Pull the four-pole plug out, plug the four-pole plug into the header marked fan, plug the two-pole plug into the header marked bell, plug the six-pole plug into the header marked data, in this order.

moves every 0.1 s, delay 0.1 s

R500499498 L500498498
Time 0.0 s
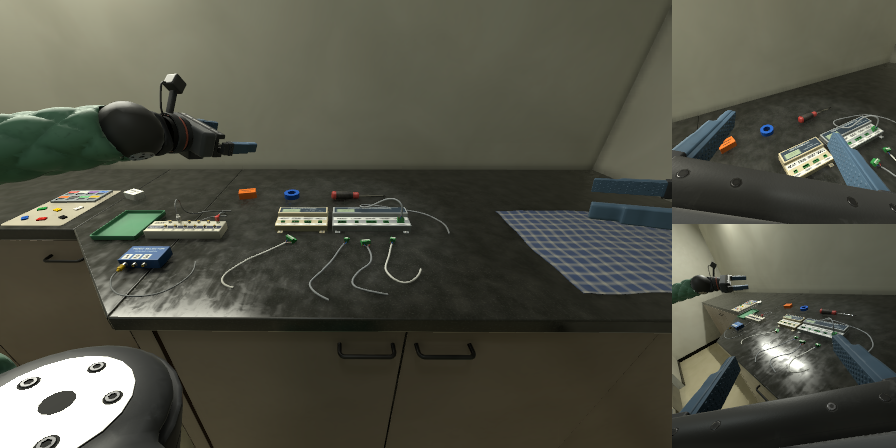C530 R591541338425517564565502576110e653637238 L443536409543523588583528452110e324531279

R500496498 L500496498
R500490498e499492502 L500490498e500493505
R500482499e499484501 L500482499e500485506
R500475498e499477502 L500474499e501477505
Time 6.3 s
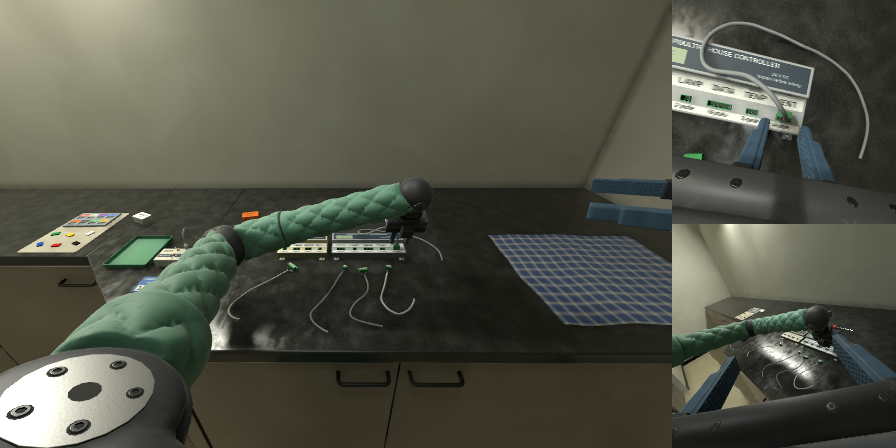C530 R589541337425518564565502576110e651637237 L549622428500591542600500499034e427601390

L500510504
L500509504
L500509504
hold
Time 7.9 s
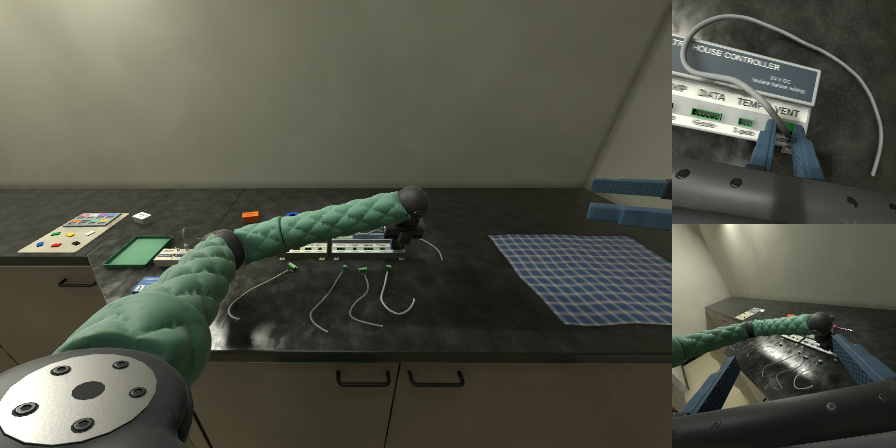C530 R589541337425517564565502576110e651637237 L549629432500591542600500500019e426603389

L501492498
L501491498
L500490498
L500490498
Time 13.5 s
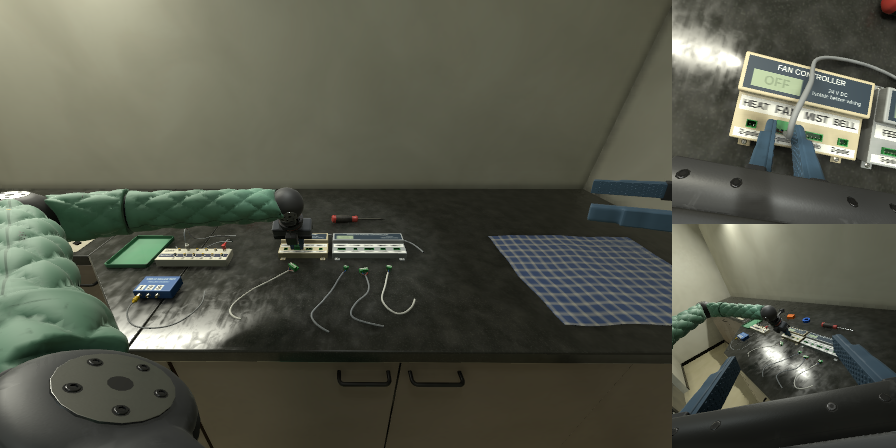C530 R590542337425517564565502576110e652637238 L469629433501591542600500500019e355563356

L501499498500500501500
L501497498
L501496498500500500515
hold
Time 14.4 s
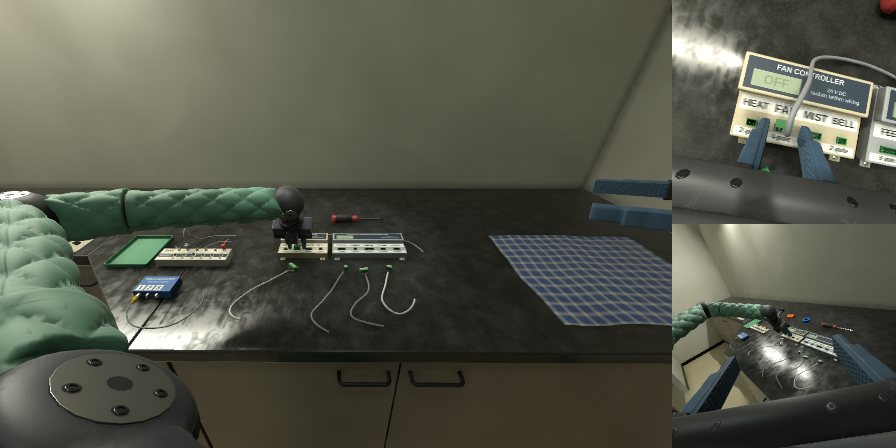C530 R590541337425517564565502576110e652637237 L469628432500591542600500500034e355563356

L500490495
L501481490501500500500
L505476486503502499500
L511478483505504499492
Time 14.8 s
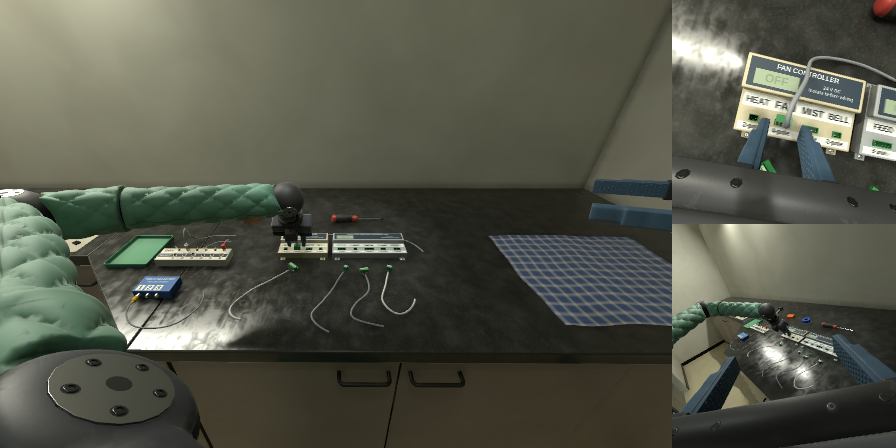C530 R590541337425517564565502576110e652637237 L469624430500590543600500499034e354561355

L521486481508507498500
L530494480510509498500
L535499479512511497500
L535500479513512497500
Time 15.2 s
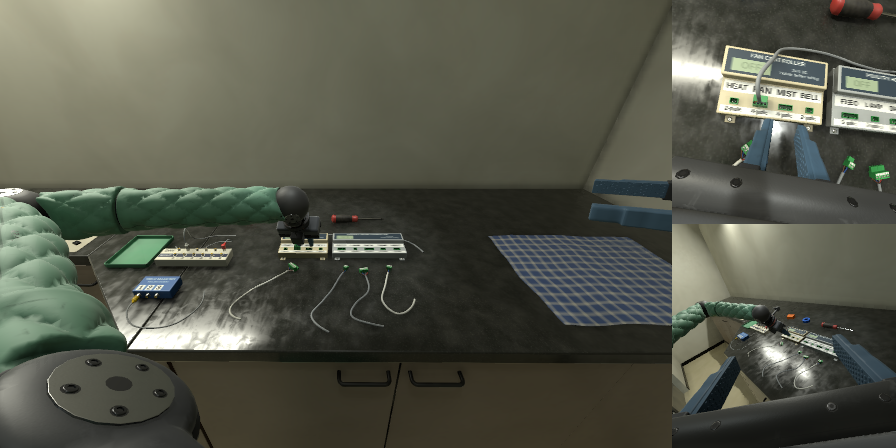C530 R590541337425517564565502576110e652637237 L479619422508585553599498489026e354561355

L534500479513511497500
L534501479513511497500
L530502481511510498500
L527504482510509498500
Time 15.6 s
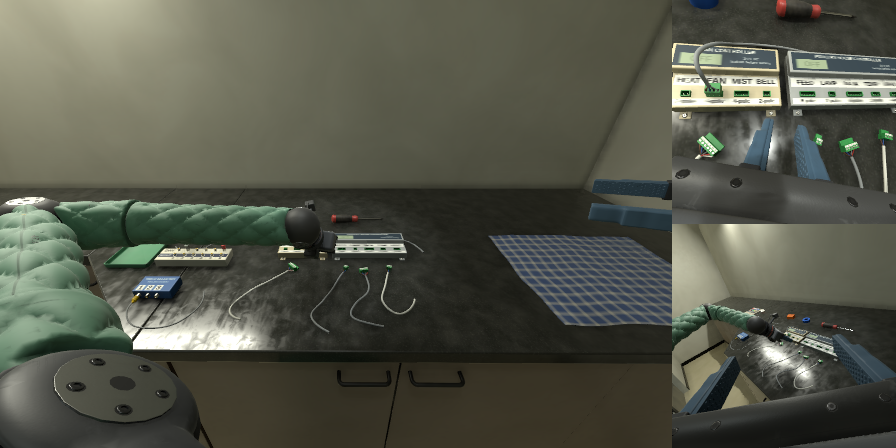C530 R590541337425517564565502576110e652637237 L493620414520573565596498472026e357567358

L525506483509508497500
L522507485509507498500
L517505488507506499500
L511503493504504499500
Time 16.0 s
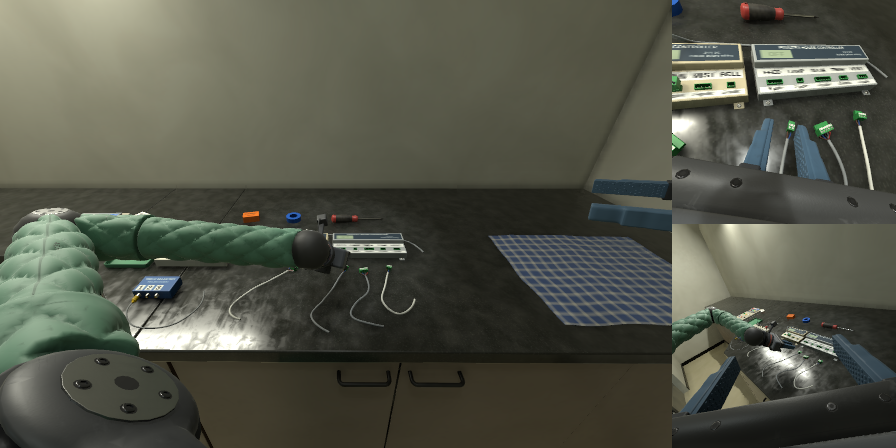C530 R590541337425517564565502576110e652637237 L503623408529564571592500462026e361574361

L506501495502502499500
L503500497
L501499498
hold
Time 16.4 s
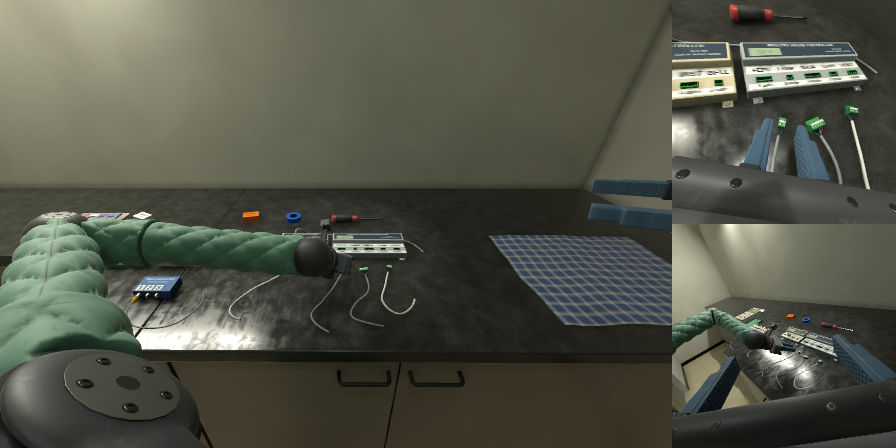C530 R590541337425517564565502576110e652637237 L505624407532562572591500459026e362576362

hold
L502504503501502500500
L503510507501503500500
L503512508500503500500e504505503
L503510506e504504504
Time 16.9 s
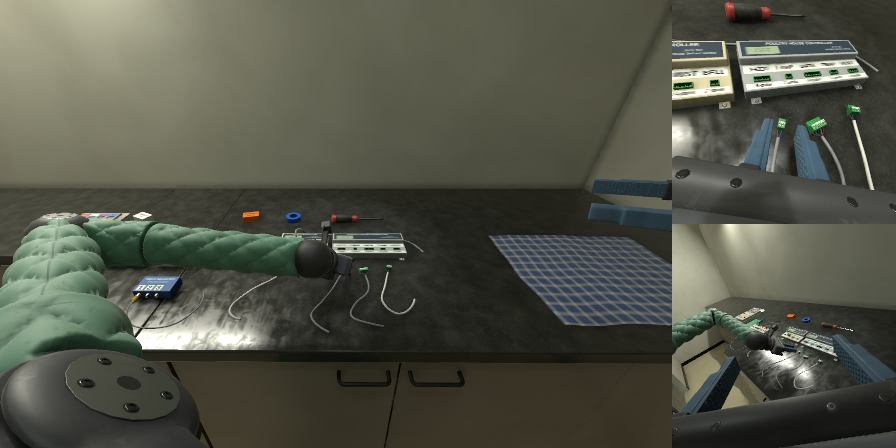C530 R590541337425517564565502576110e652637237 L506627409533561572590500457026e362577362

L503509504500501500500
L503508503
L502508503
L502508503
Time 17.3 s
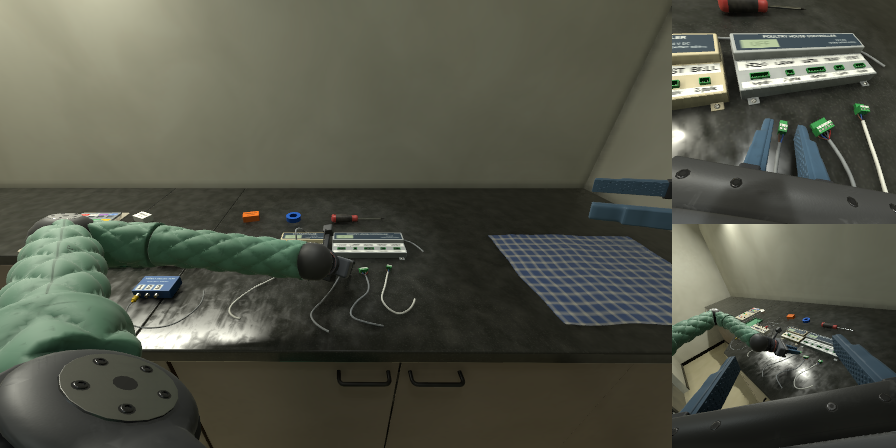C530 R590541337425517564565502576110e652637237 L507631411535561571590500456026e363578363

hold
hold
L500498499
L500498499500501500474
hold
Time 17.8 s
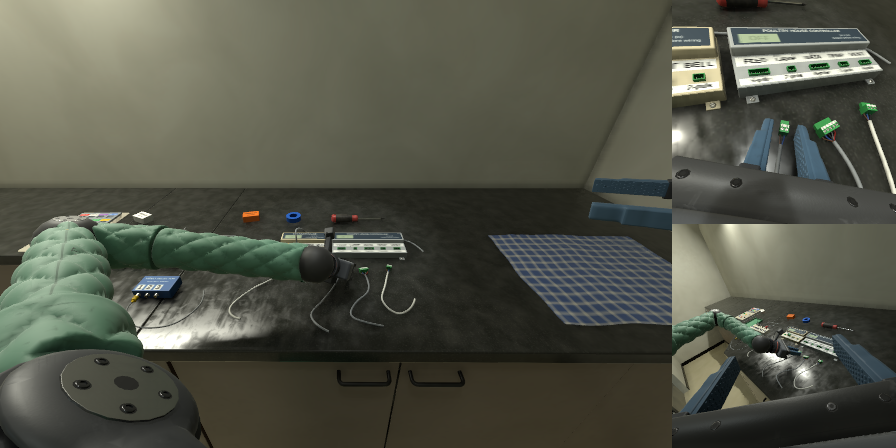C530 R590541337425517564565502576110e652637237 L507634412535561571590500456026e364579363

hold
hold
hold
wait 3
L500488498
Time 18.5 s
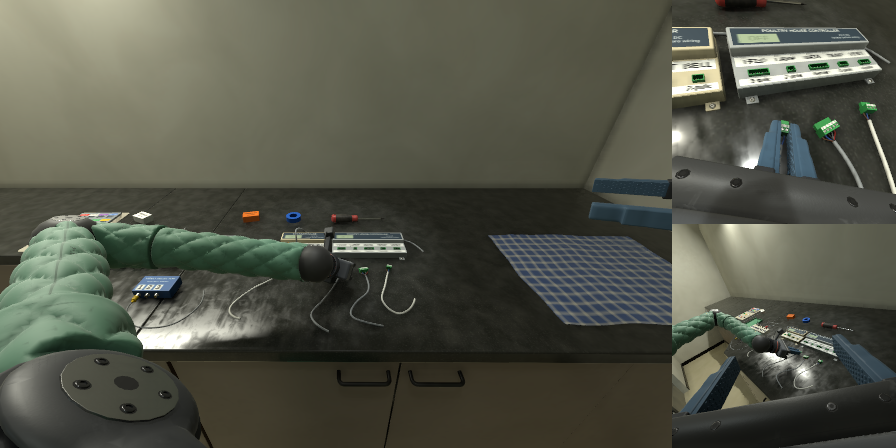C530 R590541337425517564565502576110e652637237 L507634412536562570589500455009e364579363

L500477499500499500500
L498471502495498501500
L496473505489497502500
L493477507485497504500
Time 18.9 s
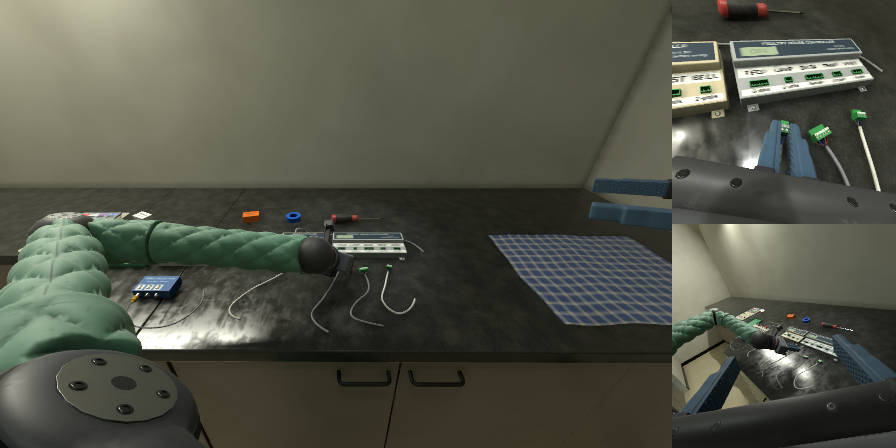C530 R590541337425517564565502576110e652637237 L507627413534563569590499456009e364577363

L491481508483496505500
L491484508482496505500
L492486508481496504500
L492488508481496504500
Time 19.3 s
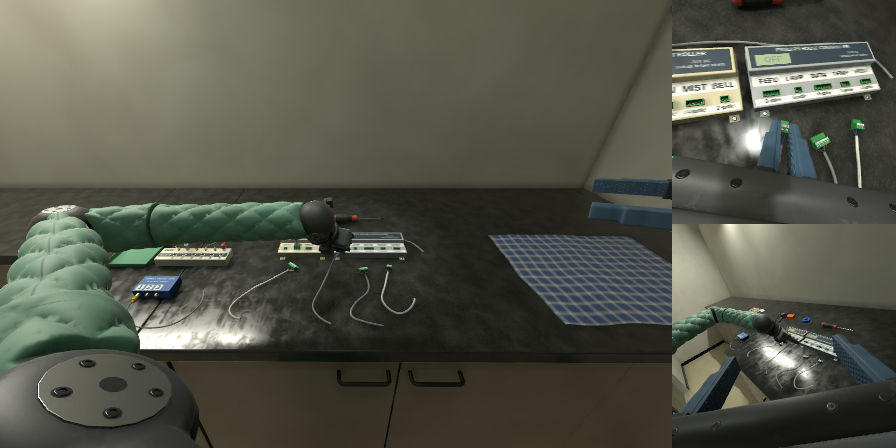C530 R590541337425517564565502576110e652637237 L504619416527580554592495462009e365574365

L492490507482496505500
L491492507482495505500
L491494507481495505500
L491496508481495505500
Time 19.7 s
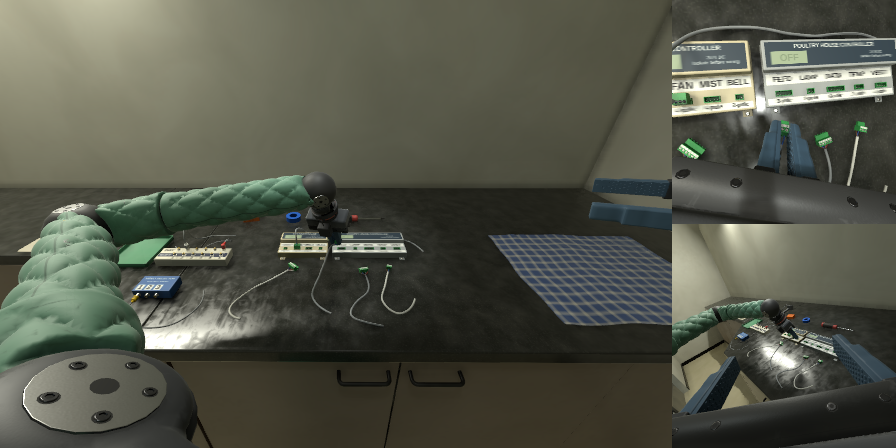C530 R590541337425517564565502576110e652637237 L500616420519593532595491469009e369575368

L491498507481496505500
L492498507482496505500
L492498507482496505500
L492498507482496505500
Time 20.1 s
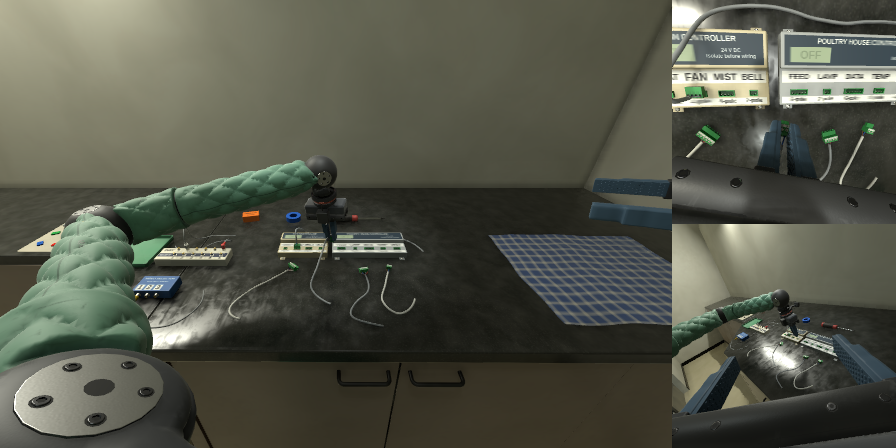C530 R590541337425518564565502576110e652637237 L496615423511599507597490478009e374578372

L491499507481495505500
L492498506482495504500
L492498507482496504500
L492499506482496505500
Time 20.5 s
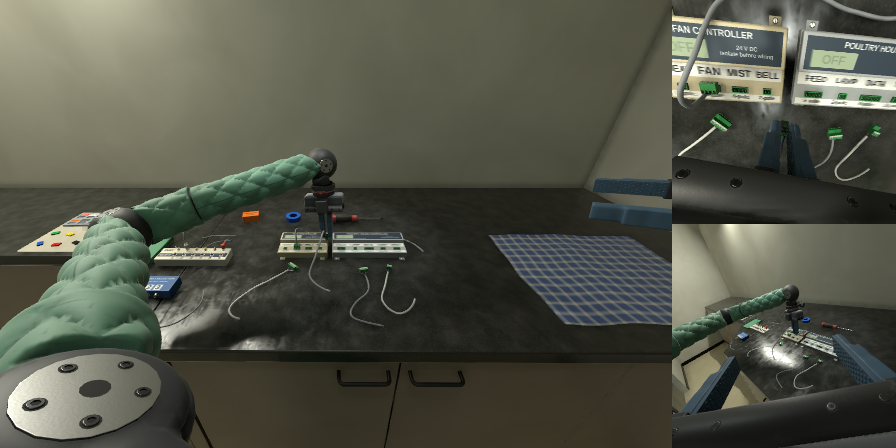C530 R590541337425518564565502576110e652637237 L493615427506598480599492487009e381581376

L492502507481496505500e524508513
L493505507482496505500e522504512
L493507507483496505500e520501511
L493509505485496504500e518499510
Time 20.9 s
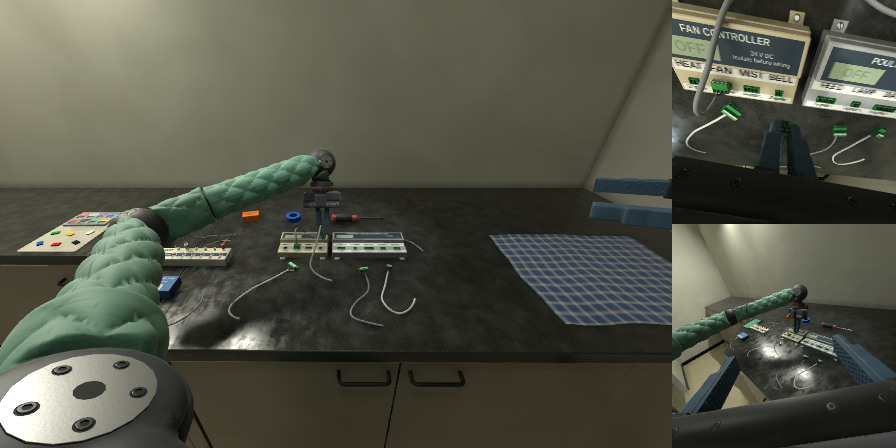C530 R590541337425518564565502576110e652636237 L490616430502589455600495494009e388583379

L495509504489497503500e516499509
L497510502493498502500e513500507
L498511501496499501500e511500506
L499508499e507498504
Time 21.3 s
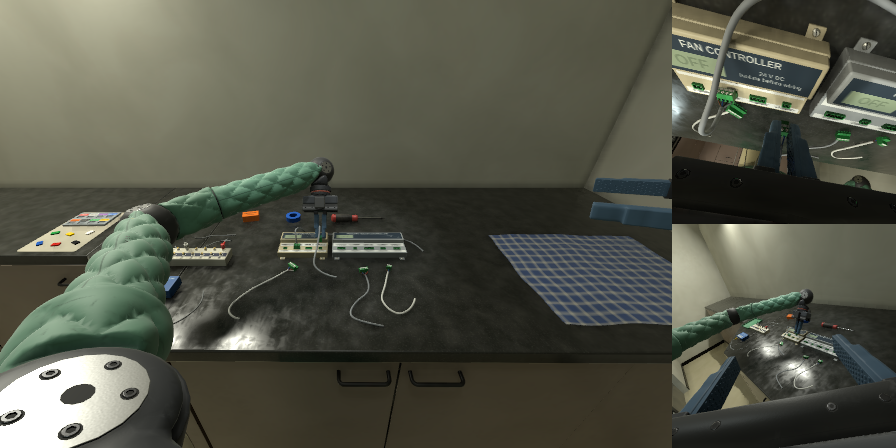C530 R590541337425518564565502576110e652636237 L487621432500580440600500499009e392582382

L500503499e507498504
L500500499e507499504
Le508502504
hold
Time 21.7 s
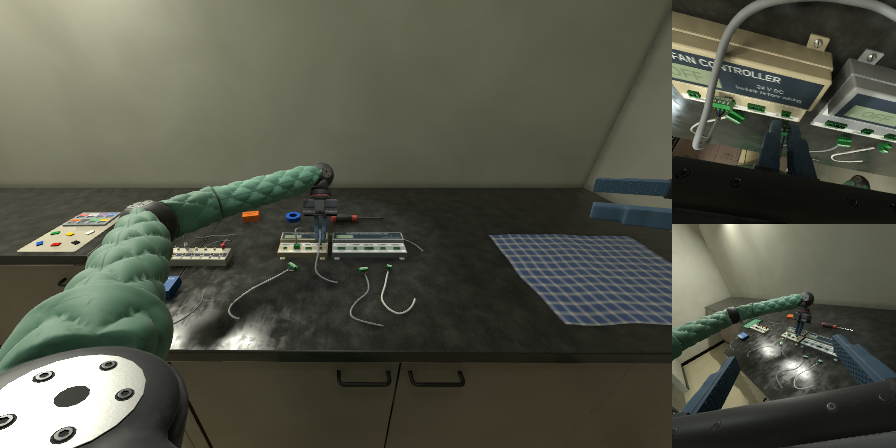C530 R590541337425517564565502576110e652637237 L487624433500579439600500500009e392580382

hold
hold
L500500498
L501502498499500500500
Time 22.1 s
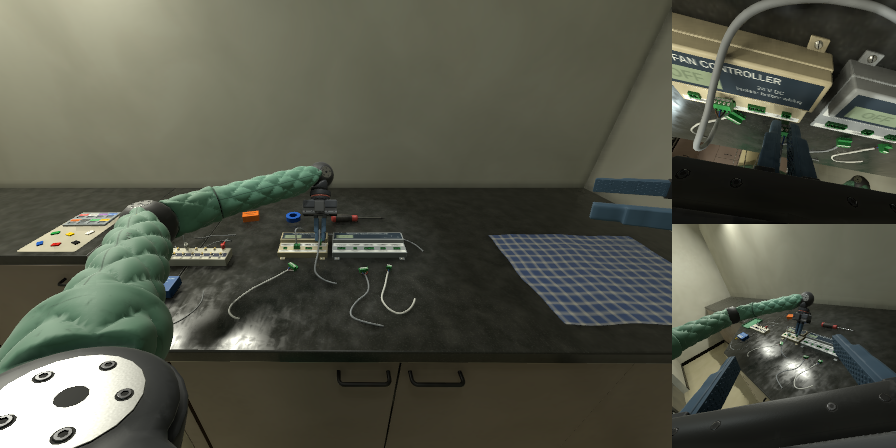C530 R590541337425517564565502576110e652637237 L487624433500579439600500500009e392580382

L501502498
L500502499
L500502498
L500502498
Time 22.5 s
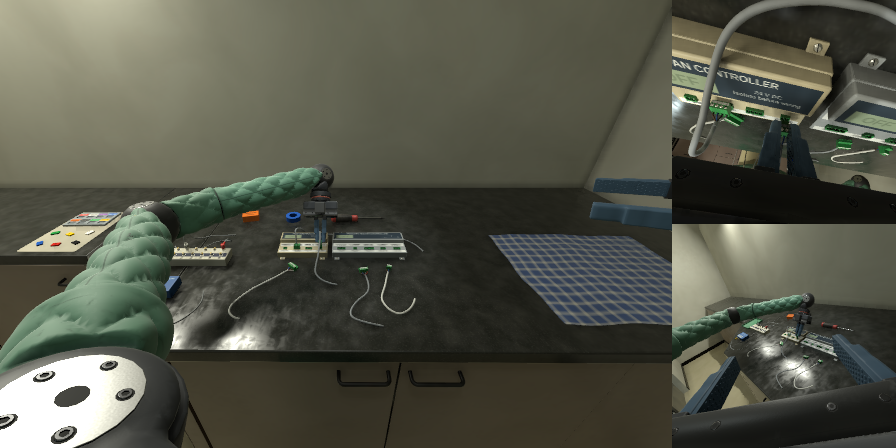C530 R590541337425517564565502576110e652637237 L487626433500578438600500500009e392580382

L500502498501500500500
L500502498
hold
L500501498
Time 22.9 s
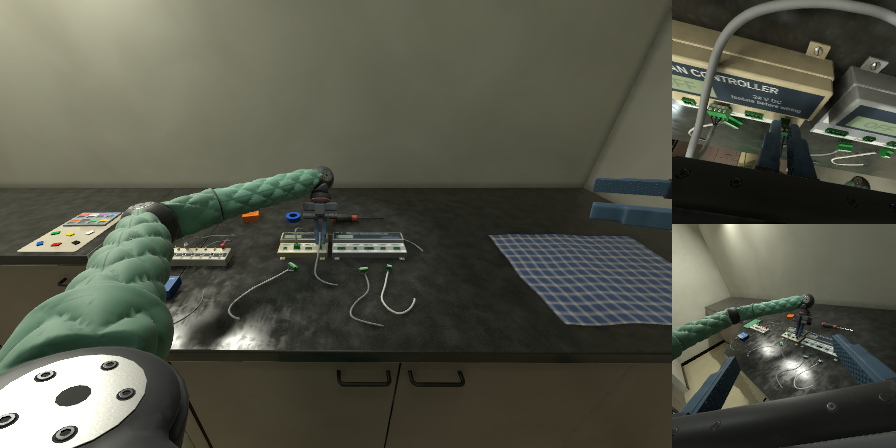C530 R590541337425517564565502576110e652637237 L487627433500579438600500500009e392581382

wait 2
L500502497
L500503496
L500505496
L500506496
L500507495
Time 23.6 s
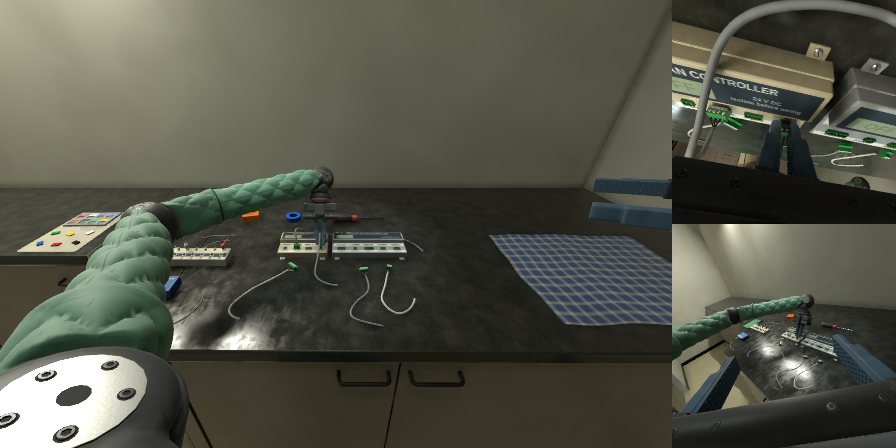C530 R590541337425517564565502576110e652637237 L487627433500579439600500500009e392581382

L500507495
hold
hold
L500502496
L500499498
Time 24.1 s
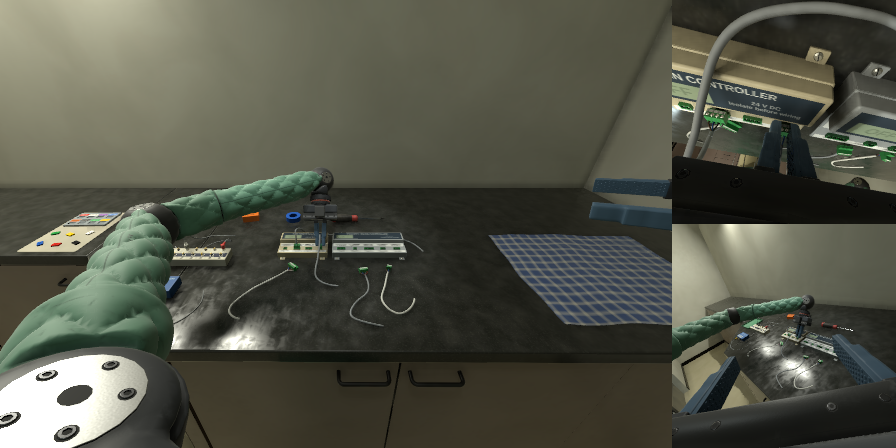C530 R590541337425517564565502576110e652637237 L487628433500579438600500500009e392581382

L500498498
L500498498500500500515
L500497498
hold
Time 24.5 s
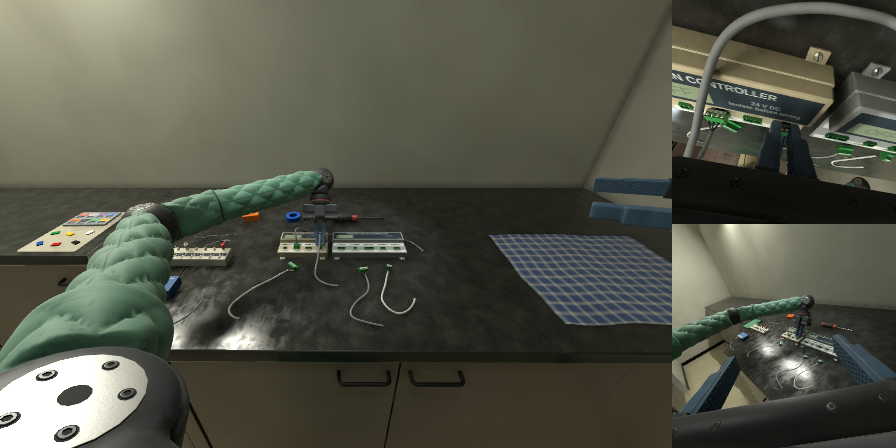C530 R590541337425518564565502576110e652636237 L487628433500579438600500500009e392581382

hold
L500498499
hold
hold
hold
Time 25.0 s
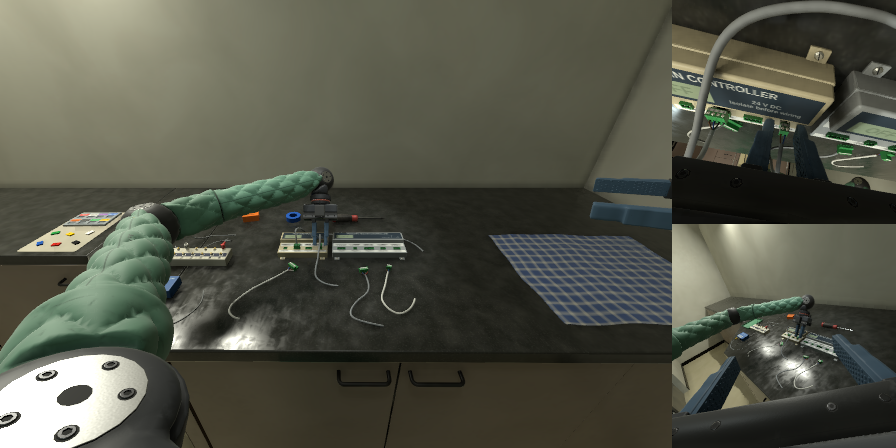C530 R590541337425517564565502576110e652636237 L487628433500579438600500500024e392581382

hold
L500488502
L500477506
L500469508501501500500e512490508
L499468507502502499500e509484507
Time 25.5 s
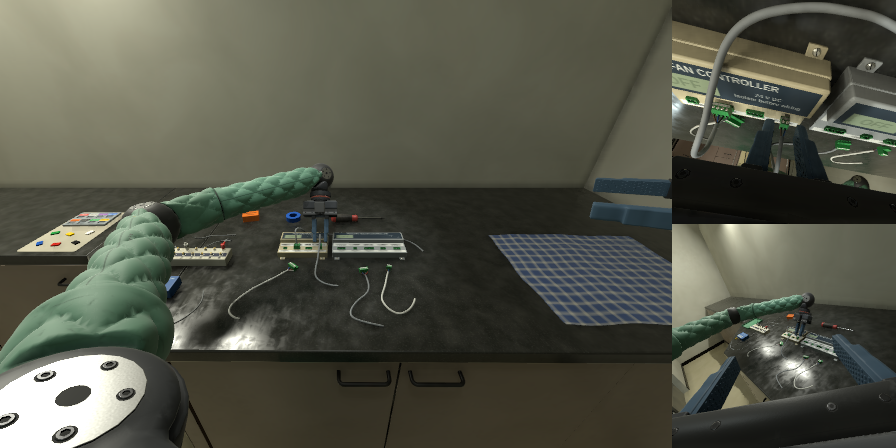C530 R590541337425517564565502576110e652636237 L487624434500579438600500500024e393580383

L496471502507503497500e499483502
L492479495512504495500
L489485490515506494500
L489487488516507493500
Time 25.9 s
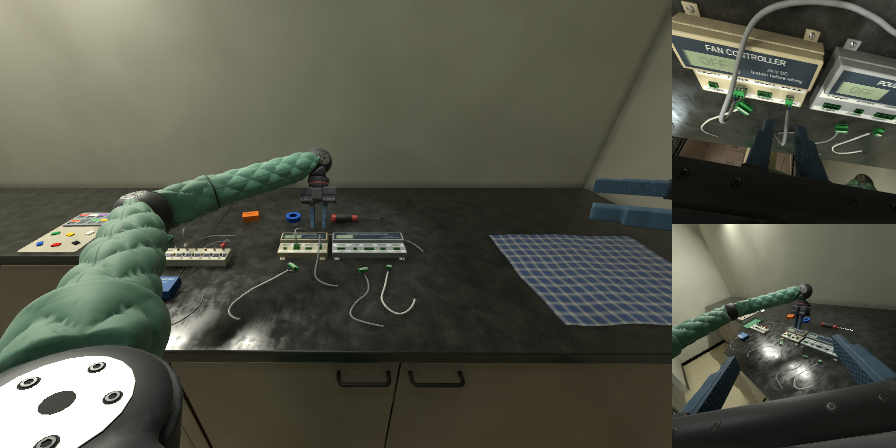C530 R590541336425517564565502576110e652637236 L485614435501584446600496495024e389573382

R500499499 L491491488516507493500
L491493488517507492522
L491496489517507492500
L490497489516507493500
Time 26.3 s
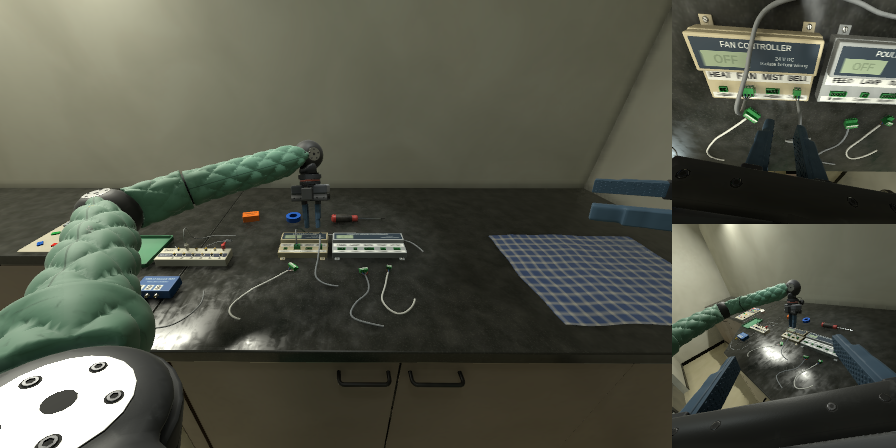C530 R590541337425517564565502576110e652637237 L481610431505594467598489483028e377569374

L490500488516507493500
R501498498 L491501488516507492500
L490502488517507492500
L491503488517507493500
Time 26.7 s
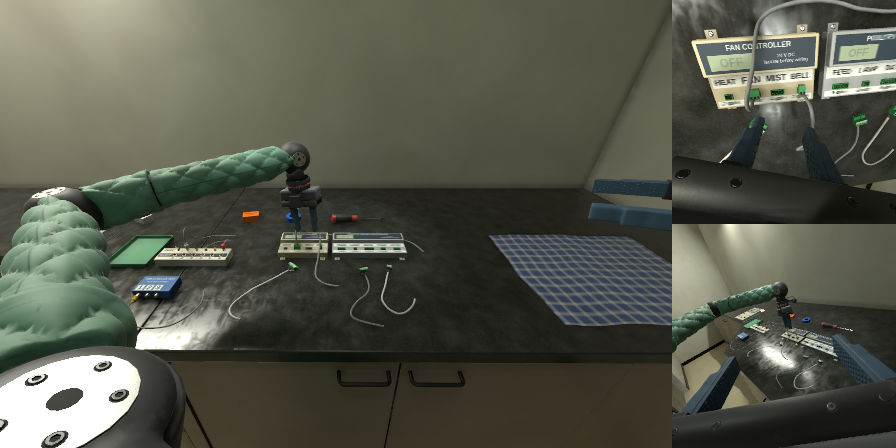C530 R590541337425517564565502576110e652637237 L477611427513599489594484470046e364565364

L491503488517507493500
L491503488516507492500
L490503488516507492500
L491504488517507492500
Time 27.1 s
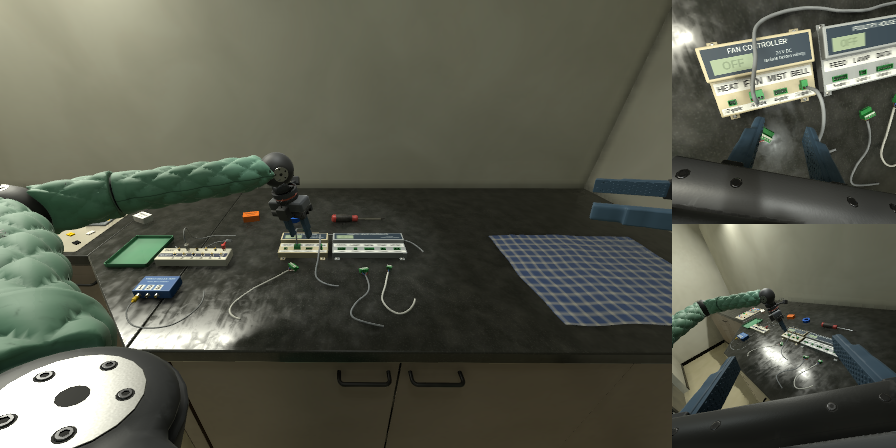C530 R590541337425517564565502576110e652637237 L474613423523597511588484456046e352558352

L491504488517507492500e479488471
L491504488517507492500
L491506488517507493500
L491508488516507493500
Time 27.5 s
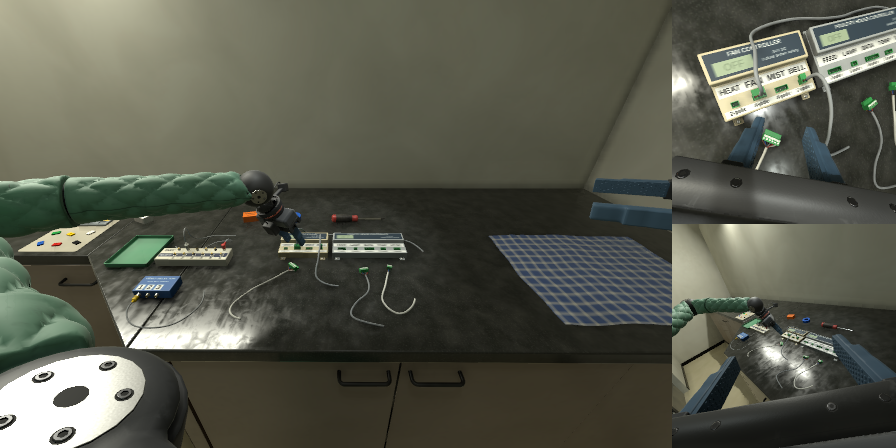C530 R591541337425517564565502576110e653637237 L470615418536588531582487444046e342551338

L491511487516507493500
L491512487517507492500
L492511487516507493500
L492509489513506494500
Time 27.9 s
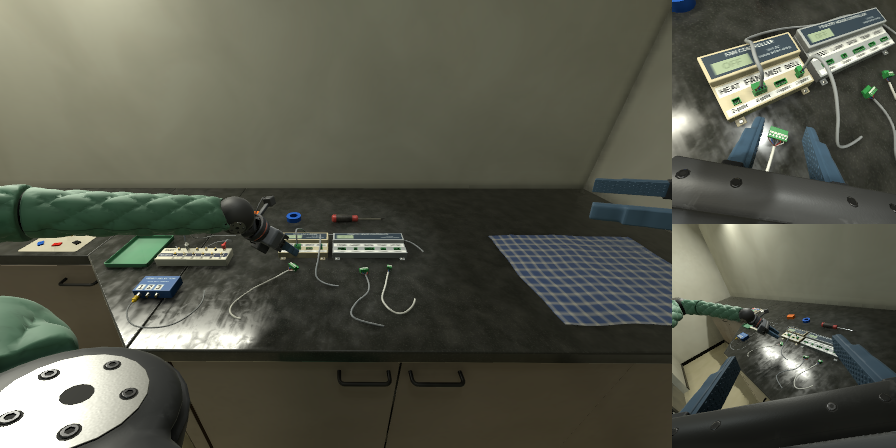C530 R591541337425517564565502576110e653637237 L466620414548575546574493434046e335545326

L495507491509504496500
L497505494507503497500
L499502496504502498500
L499500497
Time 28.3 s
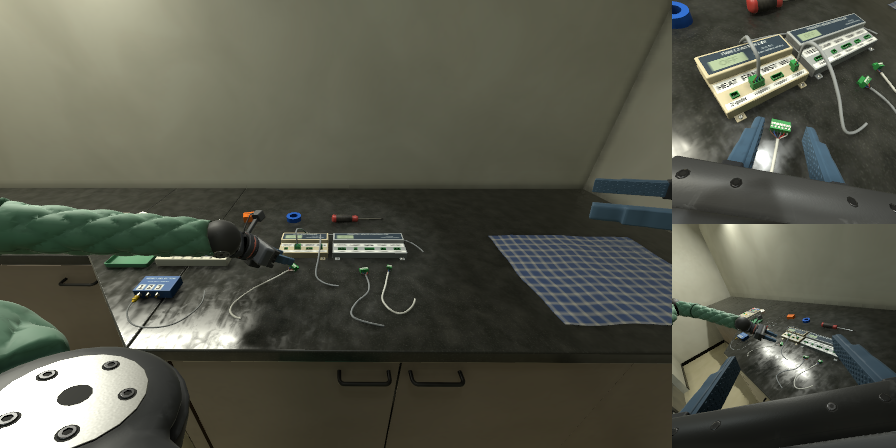C530 R591541337425517564565502576110e653637238 L464624411556564553569499428046e333544320

R500499498 L499499497501500499500
hold
L500498498501500500500
hold
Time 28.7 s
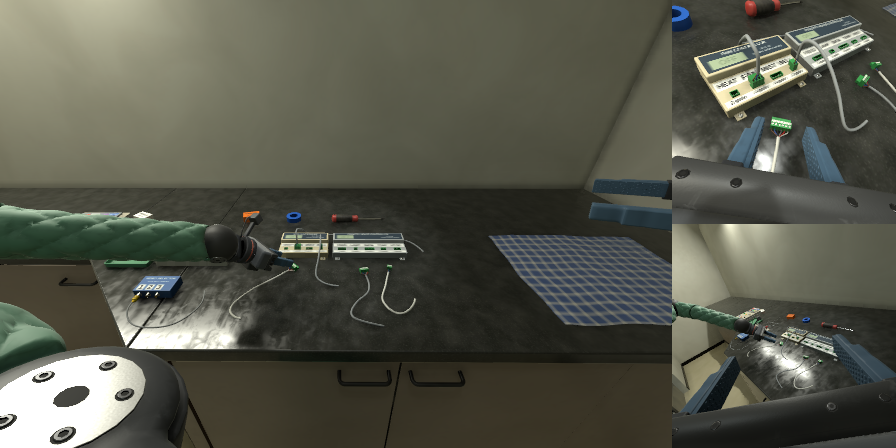C530 R591541337425517564565502576110e653637238 L464624410557562554569500428046e332544318

hold
hold
L503505502
L506511505501499500500e505516515
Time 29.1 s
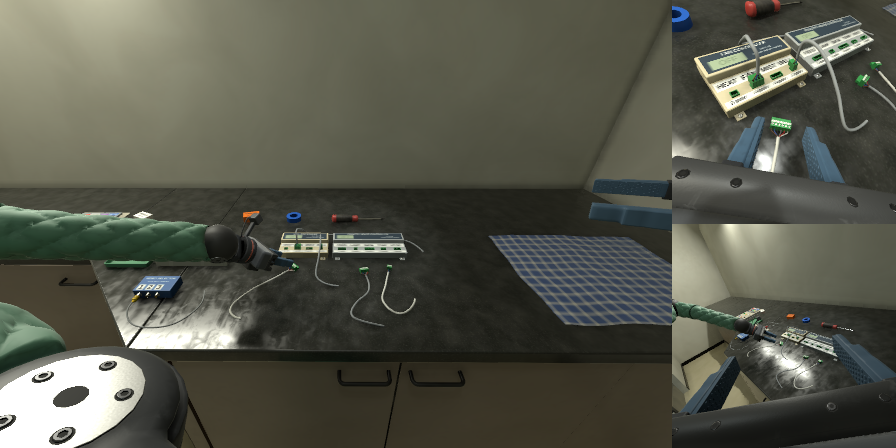C530 R591541337425517564565502576110e653637238 L464624410557562554569500428046e332544318

L506512505
L505510504
L504509503
L504509502
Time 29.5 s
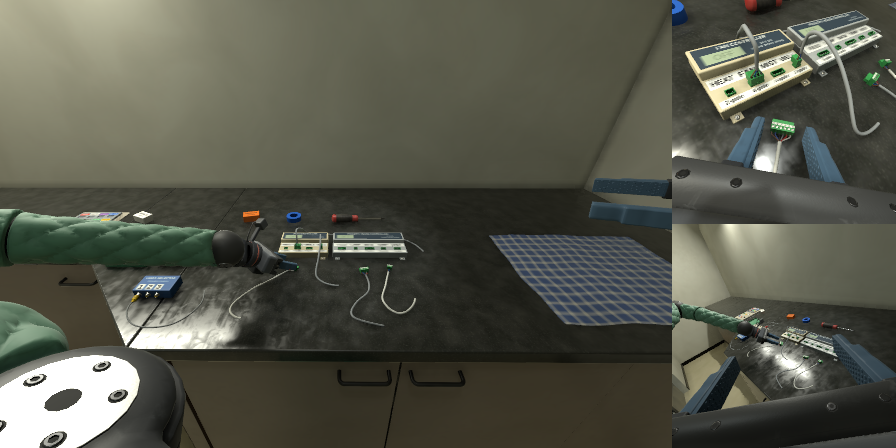C530 R591541337425518564565502576110e653637238 L466630412557561555570500428046e333549322

L504507502
L504507502
hold
L501500500
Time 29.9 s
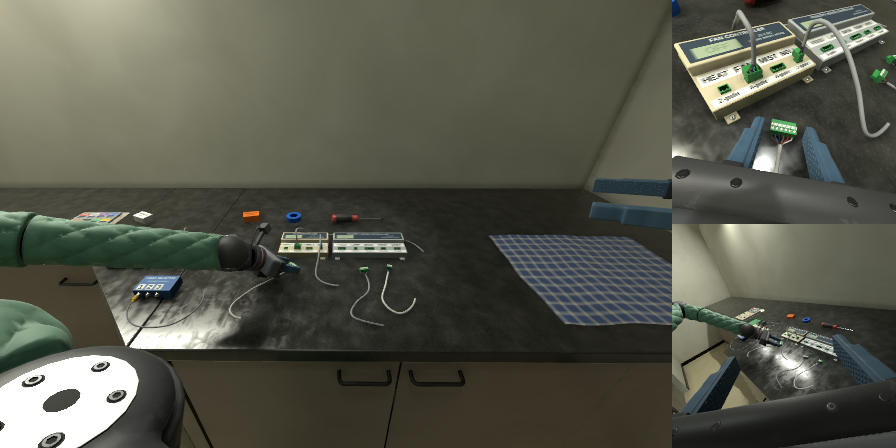C530 R591541337425517564565502576110e653637238 L468634414557561555569500428046e335551326

L500498499
L500498498500499500460
L500498498500499500460
L500498499500500500460
L500499499500500500490
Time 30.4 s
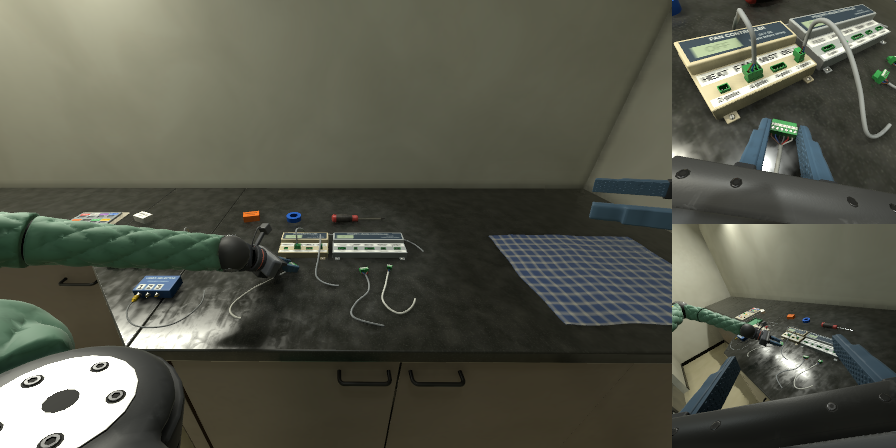C530 R591541337425517564565502576110e653637238 L468634414556561556570500429029e335551326

L500499499500500500490
L500498499500500500490
hold
hold
